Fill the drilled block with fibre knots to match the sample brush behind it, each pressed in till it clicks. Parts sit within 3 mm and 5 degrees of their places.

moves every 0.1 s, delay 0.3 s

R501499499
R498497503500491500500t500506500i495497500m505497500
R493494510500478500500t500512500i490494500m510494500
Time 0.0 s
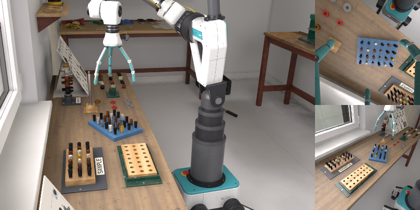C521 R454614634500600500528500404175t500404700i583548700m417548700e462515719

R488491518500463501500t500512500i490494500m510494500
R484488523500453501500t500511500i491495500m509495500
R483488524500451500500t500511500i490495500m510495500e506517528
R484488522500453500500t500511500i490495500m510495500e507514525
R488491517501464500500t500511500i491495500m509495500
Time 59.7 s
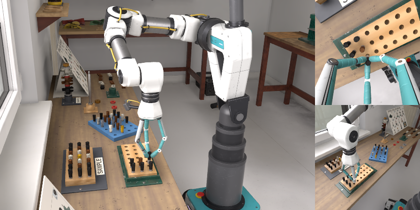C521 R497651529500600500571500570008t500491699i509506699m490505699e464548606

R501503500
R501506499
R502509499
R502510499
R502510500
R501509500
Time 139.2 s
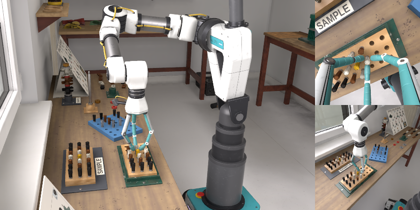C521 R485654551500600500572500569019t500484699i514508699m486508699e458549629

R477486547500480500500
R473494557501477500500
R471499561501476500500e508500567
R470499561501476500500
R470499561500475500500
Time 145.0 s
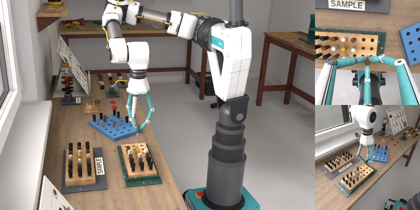C521 R488642558500600501527499596007t500490699i509505699m491505699e459541634

R502510498
R501503500
hold
hold
hold
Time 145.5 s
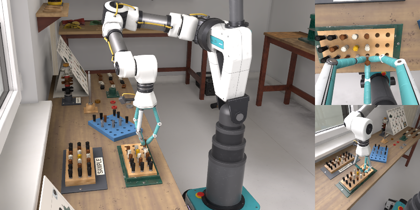C521 R492651552500600500534500594007t500490699i509505699m491505699e459545627

hold
R501502500
R501506500
R501509500
R501511500
R502510500
R502509499
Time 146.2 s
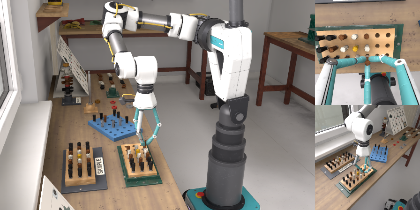C521 R492652552500600500533500594007t500490699i509505699m491505699e459547627

R501505499
hold
hold
hold
Rt500506498i492495497m509496497
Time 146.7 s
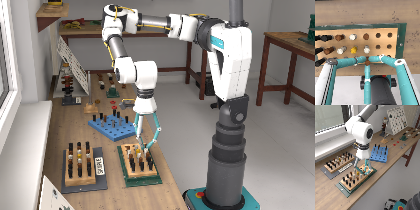C521 R492656552500600500533500594007t500490699i509505699m491505699e459549627

Rt500501500i500500501m500500501
Rt500499500i501500500m499500500
Rt500498500i501501500m499501500
Rt500498500i502501499m499501499
Rt500497500i502501500m498501500
Rt500497500i503501500m497501500
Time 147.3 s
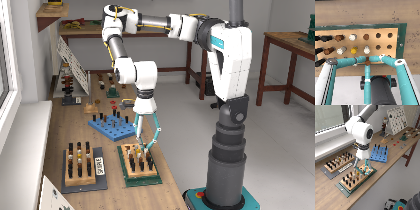C521 R492656552500600500534500594011t500488699i510506700m489506700e458549627

Ri503502500m497501500
Rt500498500m498501500
Ri502501500m499501500
R501495499
R501488499
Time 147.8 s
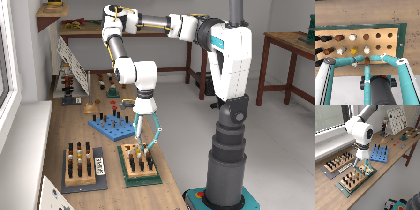C521 R492656552500600500534500594018t500485699i513508699m486508699e458549627

R501476501t500499500
R500464504
R496464516e502476525
R490475534e501483543
R485489551e501492559
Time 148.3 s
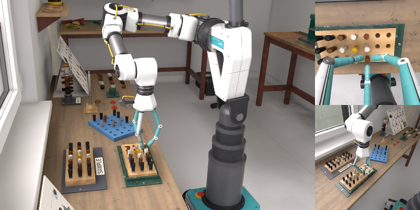C521 R492650553500600500533500594021t500483699i515508699m485508699e459545628

R482497560e503499569
R482499562500499500500e507502572
R482499561e512502571
R482499560501499500500e516504571
R482499561501499500500e522503571
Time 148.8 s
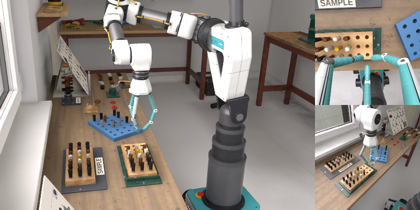C521 R485644572500600499533501594021t500483699i515508699m485508699e460540652

R483499561
R483499561501499500500
R482500560
R482502560501499500500
R483506555e538514555
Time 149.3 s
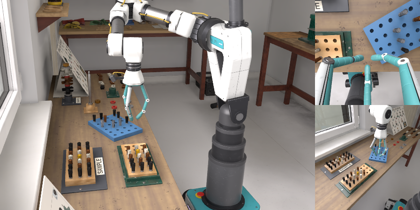C521 R477644599500600499532501595021t500483699i515508699m485508699e469542683

R486513548e534514545
R490517534
R495518519
R498514508
R500508501
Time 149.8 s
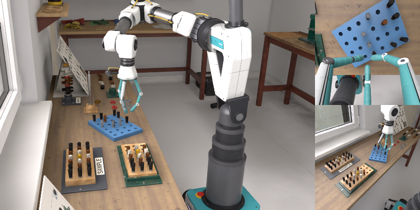C521 R470648621500600499531501595021t500483699i515508699m485508699e484548705

hold
hold
hold
R501503499
R501507499
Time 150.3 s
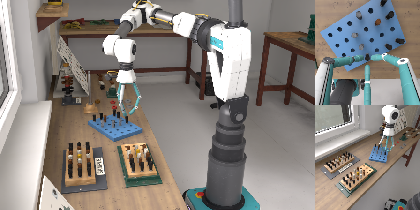C521 R469651624500600500531500595021t500483699i515508699m485508699e484550706

R501511499
R501513499
R501512499
R501511500
R501506500
hold
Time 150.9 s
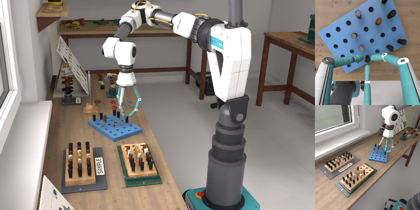C521 R469655623500600500531500595021t500483699i515508699m485508699e483551705

hold
hold
Rt500504500i496498500m504498500
hold
Rm504498500
Rt500504500i496498500m504498500
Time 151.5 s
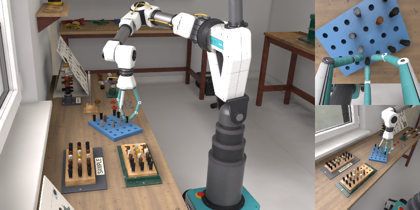C521 R469658624500600500531500595020t500483699i514508699m486508699e483552705

Rm503498500
Rt500504500
Rt500502499i496497498m505497498
Rt500507497i489493495m511493495
Rt500512495i483490492m517490492
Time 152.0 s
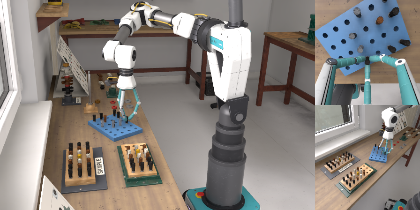C521 R469658624500600500531500595011t500488699i510506700m490506700e483552705

hold
R501495499
R501487499
R501474496m517491493
R502460491500502500500e504485501
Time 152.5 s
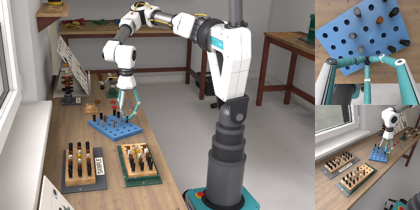C521 R469658624500600500531500595008t500489698i509505699m491505699e483552705

R503458478500503500500e494480490
R505466460500505500500e478478469
R506481444500505500500
R505491434500506500500
R506496432500506500500
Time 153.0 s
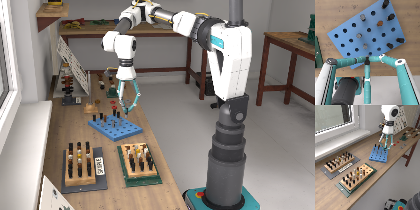C521 R470644618500600500534500594008t500489698i509505699m491505699e481546701

R508498432500506500500e467492434
R508499432500506500500e472493432
R507499432500507500500
R507500432499507500500
R507501433499506500500
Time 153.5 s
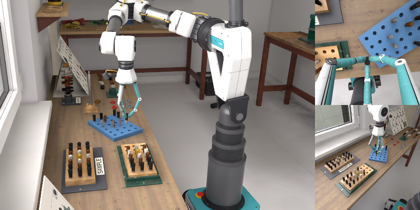C521 R472642589500600501542499591008t500489698i509505699m491505699e465540672

R507506438499506501500
R506514447499505501500e493510447
R504519461499504501500e496511460
R503521478499503500500
R502516491
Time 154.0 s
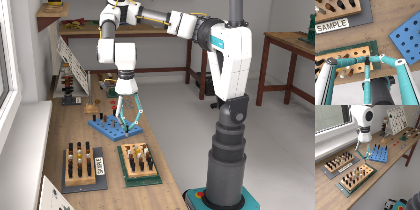C521 R475644562500600501550499586008t500489698i509505699m491505699e459542644

hold
hold
hold
hold
R501502499i485490494m517492493
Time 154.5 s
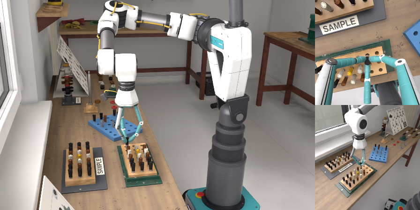C521 R475651556500600500553500585008t500489698i509505699m491505699e458545637

R501505499
R501509499
R501510500
R501510500
R501508499
R501505499
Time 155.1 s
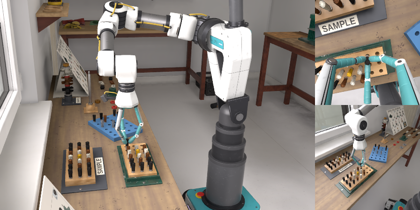C521 R475653556500600500553500585008t500489698i509505699m492505699e458547637

hold
hold
hold
Rt500508497i488493495m513494495
Rt500503499i496498498m504498498
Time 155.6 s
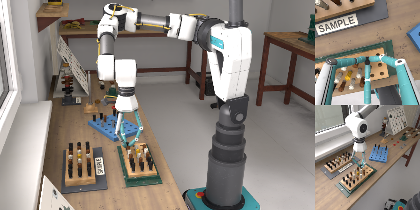C521 R475656556500600500553500585008t500489698i509505699m492505699e458548636

Rt500499500i501500500m499500500
Rt500499500i501500500m499501500
Rt500498500i502501500m499501500
Rt500498500i502501500m498501500
Rt500497500i503501500m498501500
Ri503502500m497502500
R501498499m497502500
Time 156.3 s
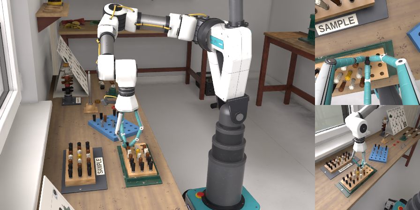C521 R475656556500600500553500585012t500487698i511506699m490507699e458548636

R502490499t500499500
R501480501t500499501
R498470508500501500500t500499501
R493466519500503500500i501500500
R484474536500506500500t500499500
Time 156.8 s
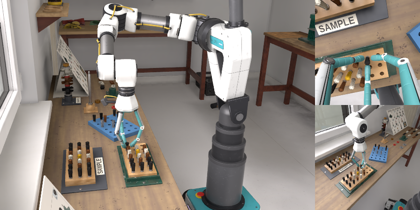C521 R475654556500600500553500585020t500484699i514508699m486509699e458547637

R478486551500508500500e507492558
R474495561501510500500e510497564
R473499564501510500500e514499566
R473499564501510500500e518501567
R473500565501510500500
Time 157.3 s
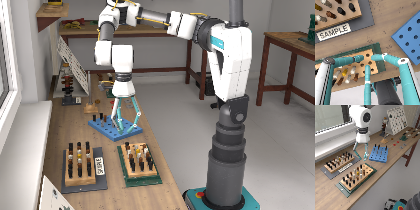C521 R469644569500600499559501581022t500483699i515508699m486509699e460542656

R473499564501510500500
R472499564501510500500
R472499564500510500500
R473501563500510500500e530509550
R476506558501509500500
